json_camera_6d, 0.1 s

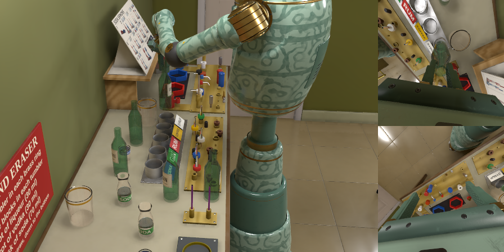R 242 -445 2106, 0 87 49, -41 45 -79, 110. L -105 -244 1917, -1 87 49, -70 -36 62, 25. Base. Camera 1011, 1 -87 -50
{"right": {"position": [0.242, -0.445, 2.106], "rotation": [0.911, 0.203, -0.359, -0.412, 0.446, -0.795], "gripper": 0.110}, "left": {"position": [-0.105, -0.244, 1.917], "rotation": [-0.713, 0.342, -0.612, -0.701, -0.357, 0.618], "gripper": 0.025}, "base": [0.000, 0.000, 0.000]}

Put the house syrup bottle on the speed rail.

{"right": {"position": [0.241, -0.445, 2.105], "rotation": [0.911, 0.203, -0.359, -0.412, 0.446, -0.795], "gripper": 0.110}, "left": {"position": [-0.106, -0.230, 1.923], "rotation": [-0.740, 0.334, -0.584, -0.673, -0.366, 0.642], "gripper": 0.000}, "base": [0.000, 0.000, 0.000]}
